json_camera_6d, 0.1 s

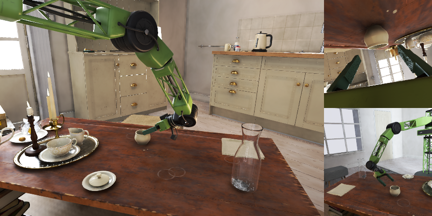R -56 114 1119, -74 34 58, -53 23 -82, 104. Base. Camera 944, 2 -96 -28
{"arm": {"position": [-0.056, 0.114, 1.119], "rotation": [0.408, 0.913, -0.008, -0.531, 0.230, -0.815], "gripper": 0.104}, "base": [0.000, 0.000, 0.000]}

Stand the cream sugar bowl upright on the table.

{"arm": {"position": [-0.048, 0.096, 1.108], "rotation": [0.407, 0.913, -0.010, -0.528, 0.226, -0.818], "gripper": 0.104}, "base": [0.000, 0.000, 0.000]}
